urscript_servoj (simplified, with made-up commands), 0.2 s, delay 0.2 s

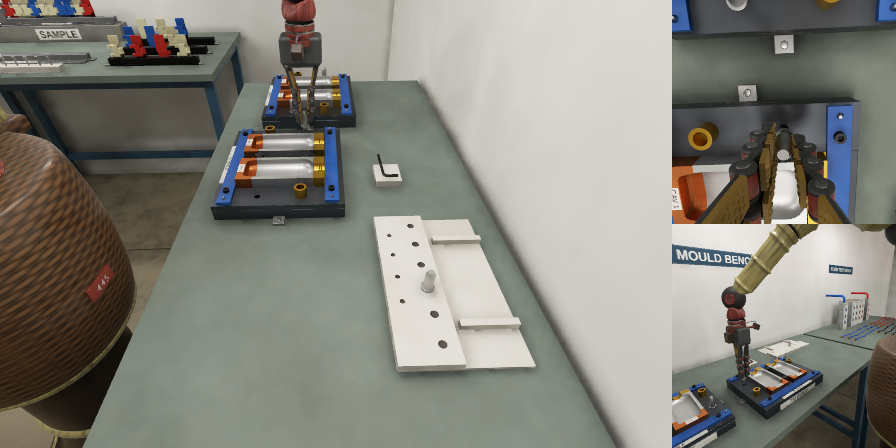R joints -48 35 27 74 0 45 -49, 474 500 97, -1 0 -100, 99 11 -1, 14. Torso joints 321. Camera 629 -333 481, -7 74 -67, 100 9 -1
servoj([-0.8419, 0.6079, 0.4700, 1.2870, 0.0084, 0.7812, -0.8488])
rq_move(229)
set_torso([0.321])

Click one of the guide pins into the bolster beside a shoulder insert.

servoj([-0.8418, 0.6137, 0.4745, 1.2861, 0.0094, 0.7691, -0.8507])
rq_move(255)
